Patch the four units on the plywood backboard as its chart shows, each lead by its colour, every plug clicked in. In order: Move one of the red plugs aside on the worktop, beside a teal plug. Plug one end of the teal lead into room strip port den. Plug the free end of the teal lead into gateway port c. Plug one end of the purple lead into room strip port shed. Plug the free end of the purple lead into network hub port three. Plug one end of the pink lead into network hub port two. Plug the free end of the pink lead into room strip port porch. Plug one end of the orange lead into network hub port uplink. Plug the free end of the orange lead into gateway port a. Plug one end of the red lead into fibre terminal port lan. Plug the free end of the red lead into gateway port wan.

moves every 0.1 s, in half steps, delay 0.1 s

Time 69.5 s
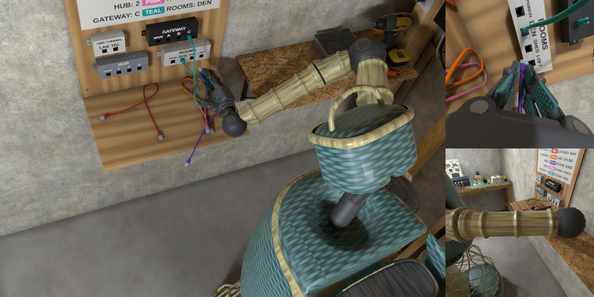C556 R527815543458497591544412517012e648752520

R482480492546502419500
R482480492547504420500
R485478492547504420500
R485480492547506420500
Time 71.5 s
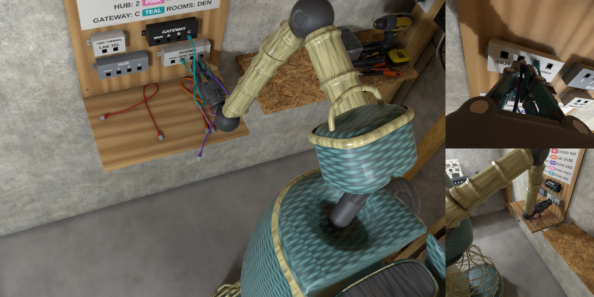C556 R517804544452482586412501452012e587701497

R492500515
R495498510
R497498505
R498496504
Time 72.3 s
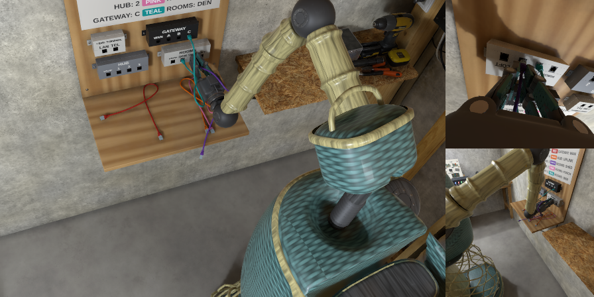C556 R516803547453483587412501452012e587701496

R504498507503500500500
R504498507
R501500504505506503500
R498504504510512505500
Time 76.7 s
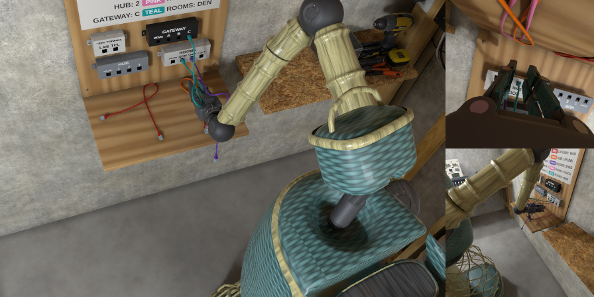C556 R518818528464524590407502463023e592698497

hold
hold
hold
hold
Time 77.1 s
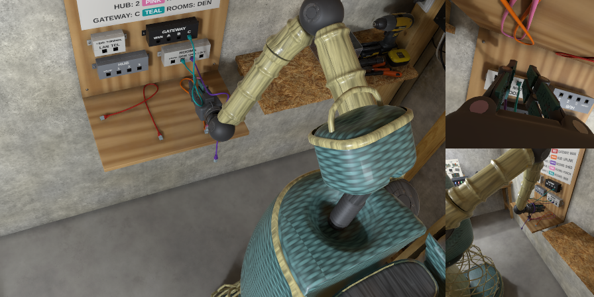C556 R518818528464524590407502463023e592698497

hold
hold
hold
hold
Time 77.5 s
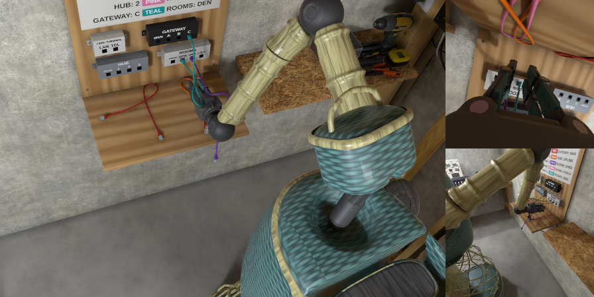C556 R518818528464524590407502463023e592698497

hold
R503496500
R512478508492500497500
R523456517482500492500
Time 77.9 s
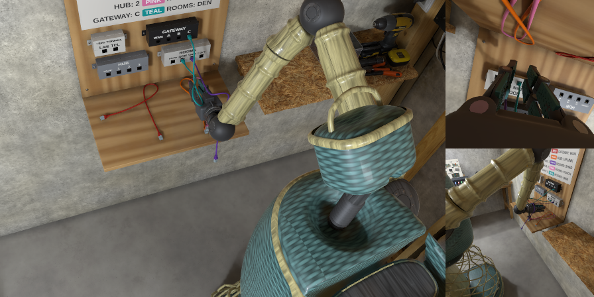C556 R519818528464525590407502463023e592698497

R540432521471500488500
R553420514467500487500
R563428484471500488500e609404459
R569446449479500492500e590424460
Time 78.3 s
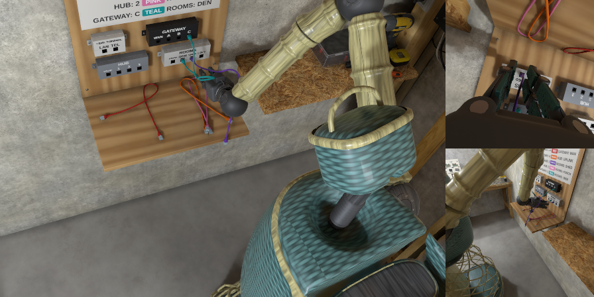C556 R526805532467543584407502462023e611679492

R569464427486500494500e569442463
R567474419492500497500
R567478413495500497500
R566480412492500497500
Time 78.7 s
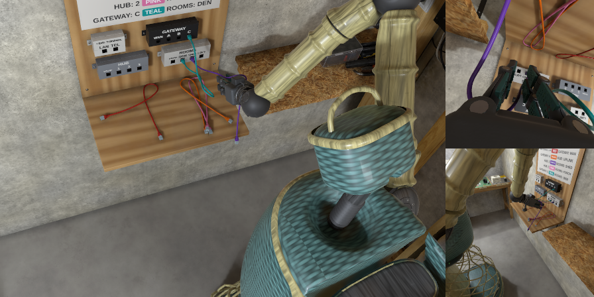C556 R543796515468554578408501462023e627666484

R559494410478502490500e545458460
R548510409463502482500e538454453
R528526424453500478500
R510538440446500476500
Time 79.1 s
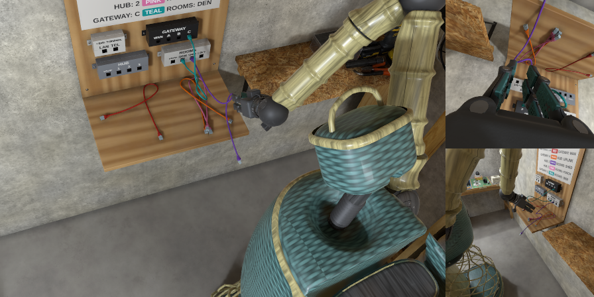C556 R555795496474571566408501462023e636657474

R500538455449500479500
R498530467458500484500e472482474
R498518480475500490500e481492488
R499508493489500497500
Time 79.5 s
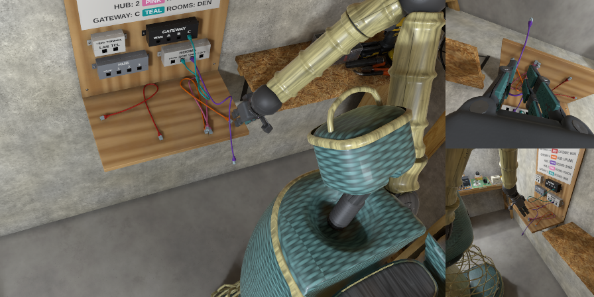C556 R555802487485591539408501461023e632650466

hold
R499500501
hold
hold
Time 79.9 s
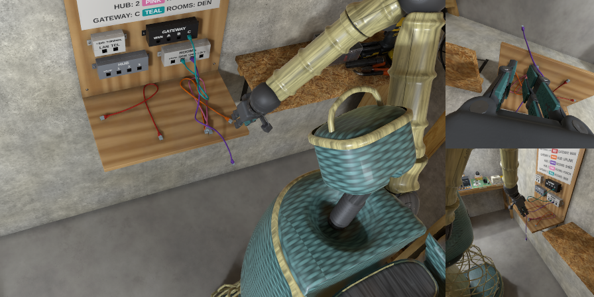C556 R555803486485592536408500461023e631650466

hold
hold
hold
hold
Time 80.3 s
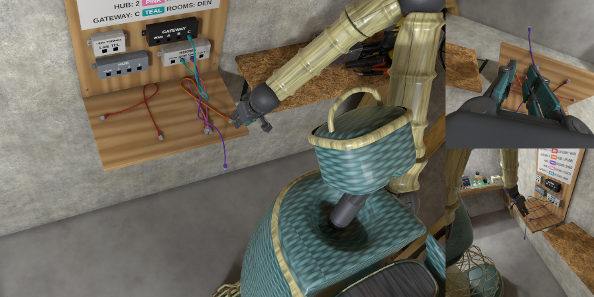C556 R555803486485592536408500461023e631650466

hold
hold
hold
hold
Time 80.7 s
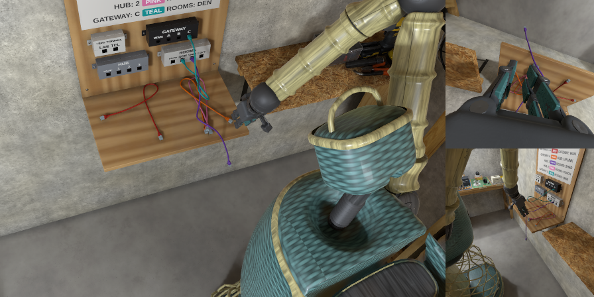C556 R555803486485592536408500461023e631650466

hold
hold
hold
hold
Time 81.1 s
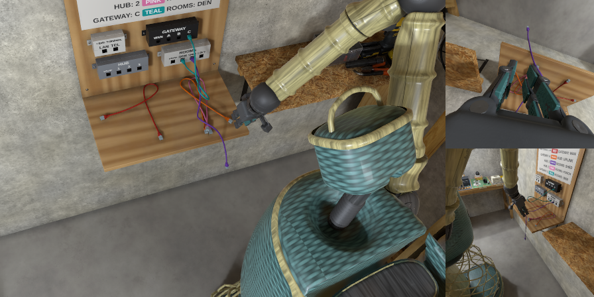C556 R555803486485592536408500461023e631650466

hold
hold
hold
hold
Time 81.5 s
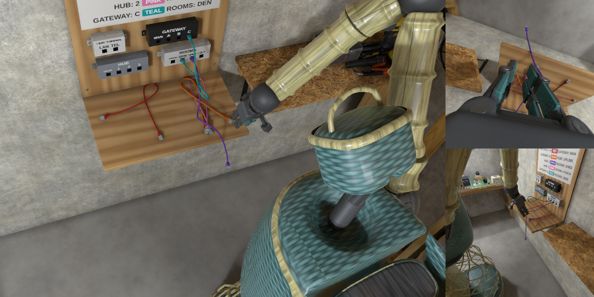C556 R555803486485592536408500461023e631650466

hold
hold
hold
hold
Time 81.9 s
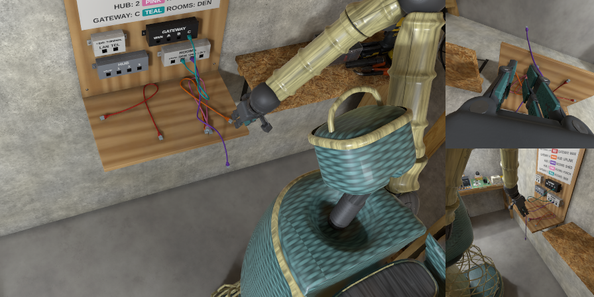C556 R555803486485592536408500461023e631650466

hold
hold
hold
hold
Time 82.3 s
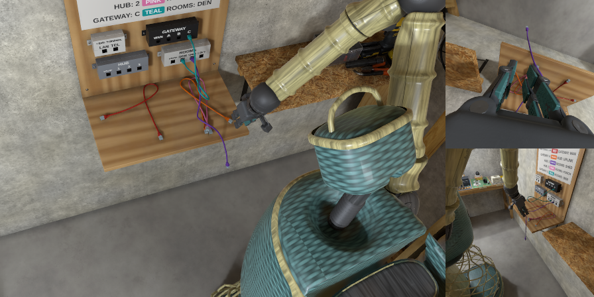C556 R555803486485592536408500461023e631650466

hold
hold
Re516514521
Re540532545
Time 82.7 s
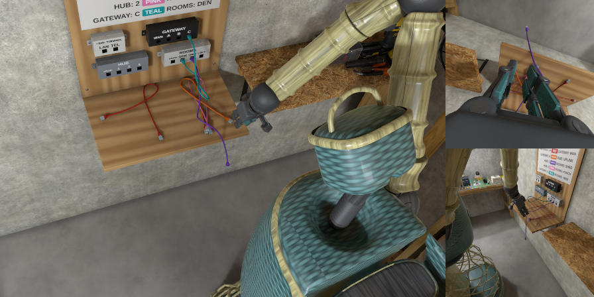C556 R555803486485592536408501461023e631650466

Re552544558
Re553550560
Re552554558
Re549556555
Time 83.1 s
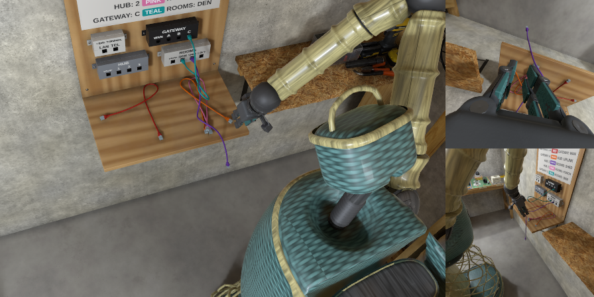C556 R555803486485592536408500461023e641658477

Re547558552
Re544560549
Re543562548
R500500500e540564545
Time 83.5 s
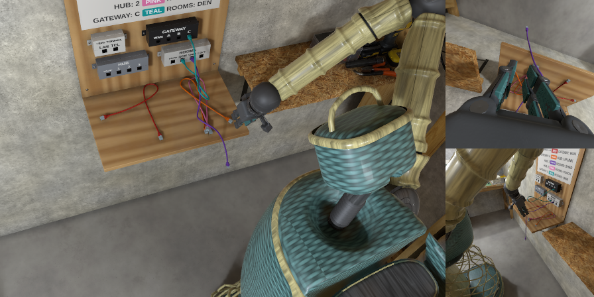C556 R555803486485592536408501461023e652671488

R500500500500502500500e536566543
Re533566540
R500500500500500500500e531566537
Re528566534
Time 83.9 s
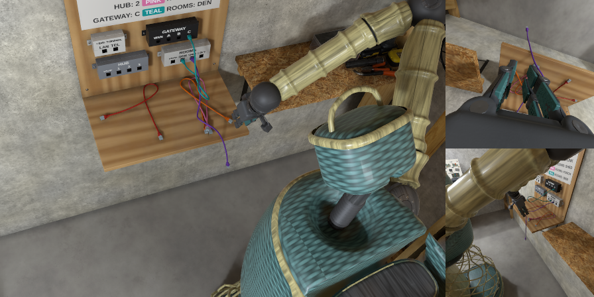C556 R555803486486592536408501462023e660685497

Re525564531
Re516544521
hold
hold
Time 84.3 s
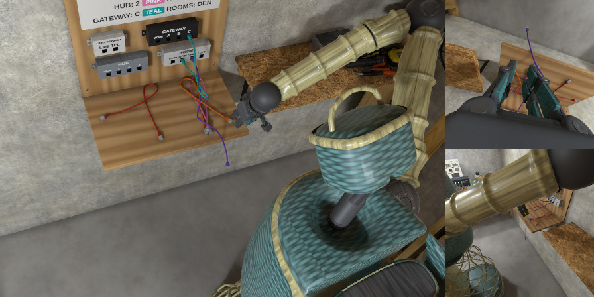C556 R555803486486592536408501462023e665697503

hold
R497524484505512493511
R495550470509526486500e389498516
R488564460514534482500e354520523
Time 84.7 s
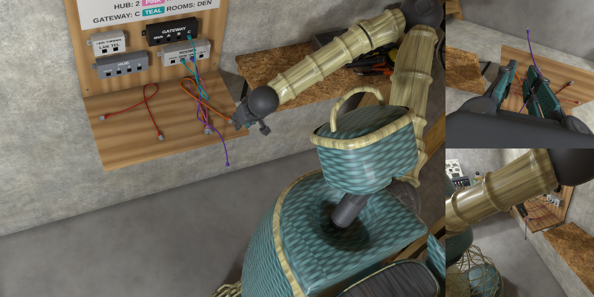C556 R555806484491592539406504467029e661697504

R488570454515538481500e337530519
R493574453518538481500
R493574453521538484500
R488574454524538484500
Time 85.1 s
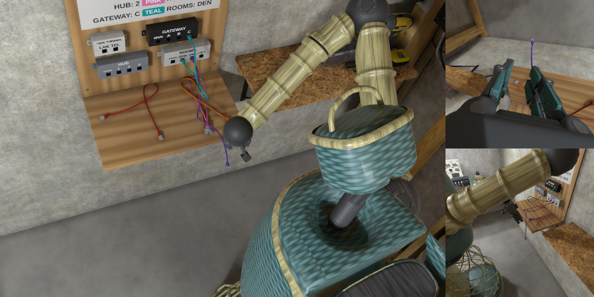C556 R553822475516586549402520496034e627702508

R488580460528538483500e330568478
R489584470531538483500e340586471
R487586485532536485500
R483584502533534486500
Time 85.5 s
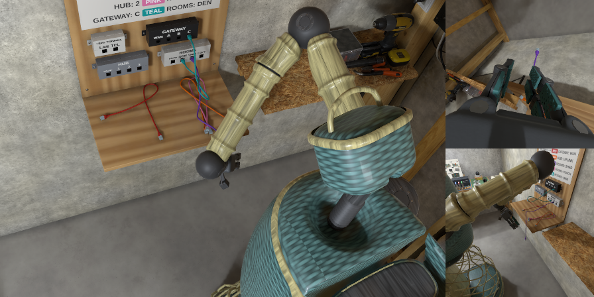C556 R551839467541571558409529529034e589716504

R483582517535530488500
R484578530536526489500e416578463
R484574539535522491500e423568459
R482570543533518492500
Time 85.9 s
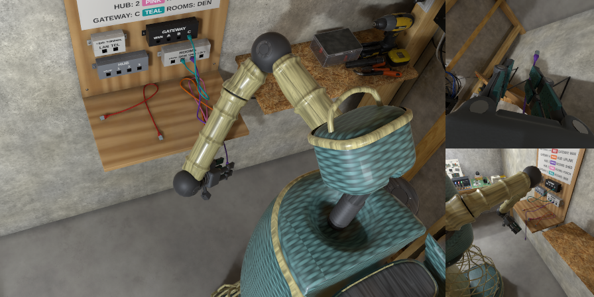C556 R547857472561549562421526556034e566735496

R484562539529514493500
R487554533524512494500
R492532521516506497500
R497512508
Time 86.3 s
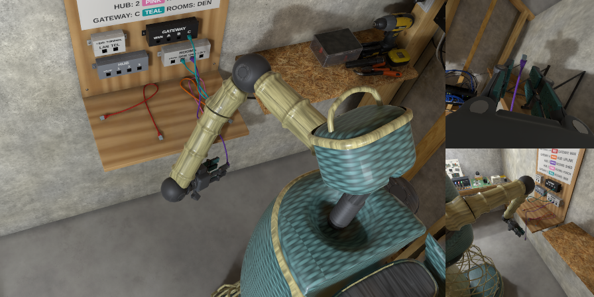C556 R544870480570532563430517569034e555751489

R500500500501498501500
hold
R501498501500500500496
R507500507
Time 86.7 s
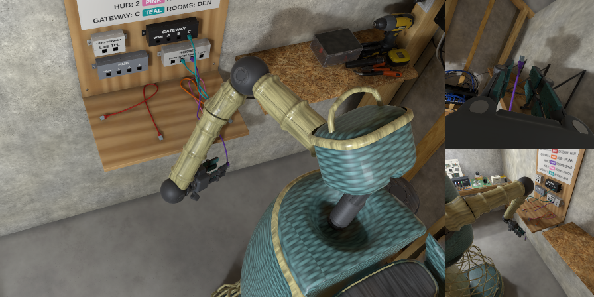C556 R544871480570531564429516569034e553753488

R516502515
R521502521
R521500521
R515500514
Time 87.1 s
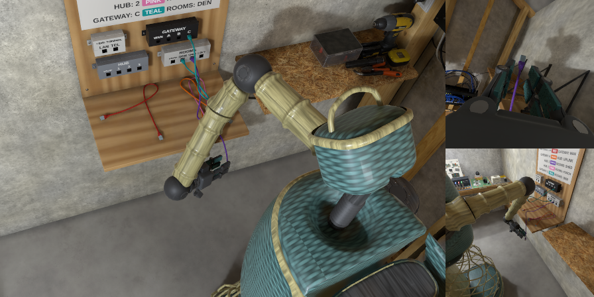C556 R547871484570531564430516569030e555752490

hold
hold
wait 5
R507504505500500500494
R513506512
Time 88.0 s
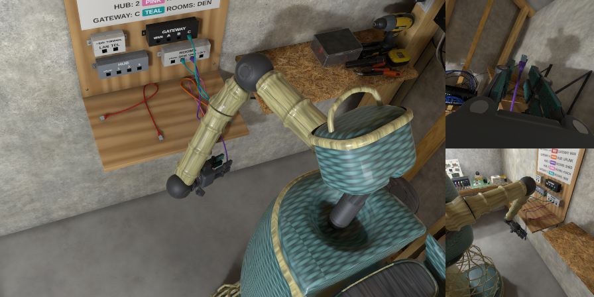C556 R548871485570531564430516569030e557751491

R517506517
R516504515
R509504508
hold
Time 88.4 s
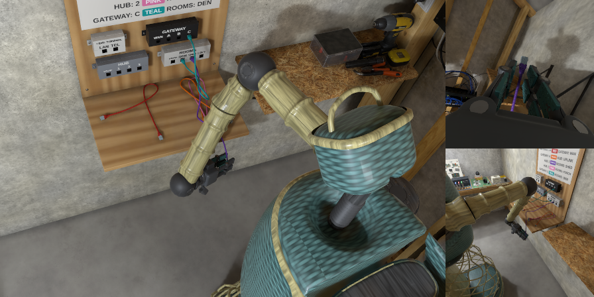C556 R551872488570531564430516569024e559751492

hold
R500498500500500500476
hold
hold
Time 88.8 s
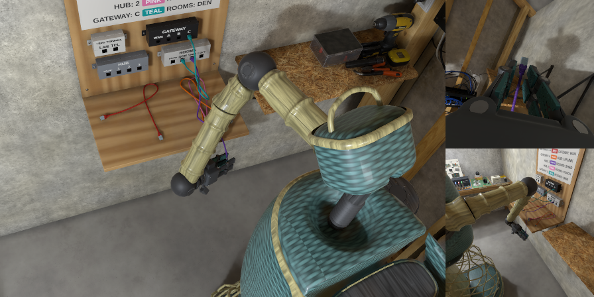C556 R552872488570531564430516569019e559751493

hold
hold
hold
R504488478505502509500
R510474454510502520500
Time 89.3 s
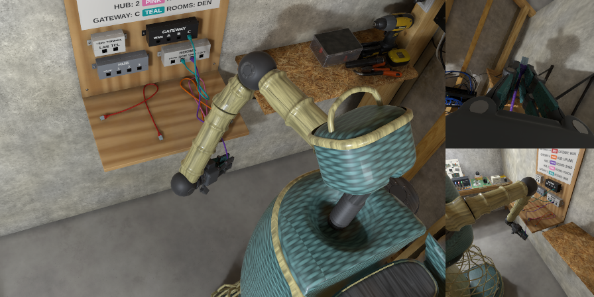C556 R552872488570531564430516569012e559751493

R509458435517504531500e473436473
R504444429521506538500e468422464
R489430437522508542500
R476422455522510545500
